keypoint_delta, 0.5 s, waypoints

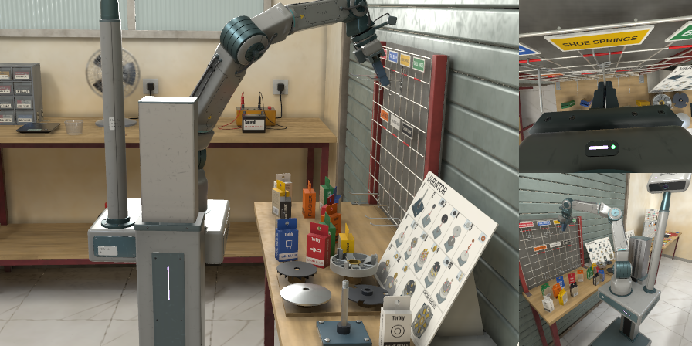R 353 207 1905, 46 89 3, 6 0 -100, 3. Base. Camera 674, 0 24 97, 100 -1 0

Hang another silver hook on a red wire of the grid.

R497518499510495497510495506 B500500500
